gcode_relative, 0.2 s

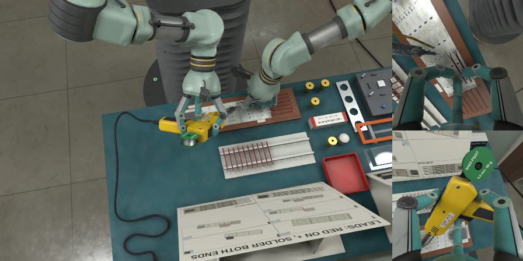R 528 -75 166, 67 -19 -72, -51 -82 -27, 63, tips 0 -42 146, 33 18 146, -34 20 146. L 419 111 21, 0 -18 -98, -100 0 0, 15, tips 0 17 134, 13 -7 133, -13 -8 133. Base. Camera 859 -129 951, -38 5 -92, 18 98 -2

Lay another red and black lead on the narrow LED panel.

T1 G91 G1 X-0.7 Y3.3 Z-4.1 A0.0 B0.0 C0.0 S48.7
T2 G91 G1 X0.7 Y2.2 Z3.1 A-6.0 B-0.1 C-0.1 S13.2
T2 M100 (thumb) 0.0 -1.3 -0.6
